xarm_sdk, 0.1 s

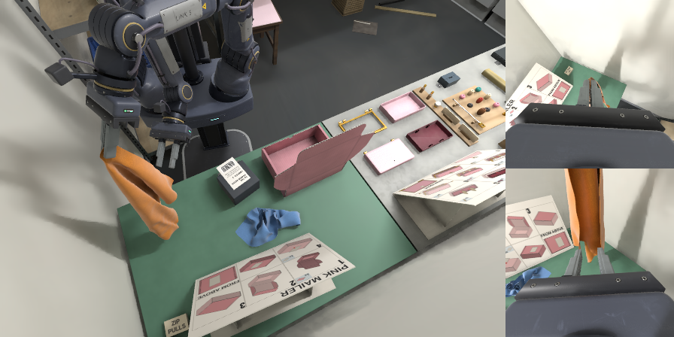R 447 -94 1075, 89 -32 -34, -34 -94 1, 29. L 540 -131 1318, 51 -43 -74, -78 -61 -18, 2. Base. Camera 857 116 1754, -45 6 -89, 19 98 -3
right.set_servo_cartesian([446.5, -94.1, 1075.0, 179.1, -70.3, -18.8])
right.set_gripper_position(226)
left.set_servo_cartesian([540.4, -131.3, 1318.3, -166.6, -40.2, -60.8])
left.set_gripper_position(14)
base.move(0.0, 0.0, 0.0)

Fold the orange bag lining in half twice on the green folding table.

right.set_servo_cartesian([464.0, -83.3, 1074.3, 179.1, -64.7, -14.8])
left.set_servo_cartesian([540.6, -132.3, 1318.2, -166.6, -40.2, -60.8])
left.set_gripper_position(34)
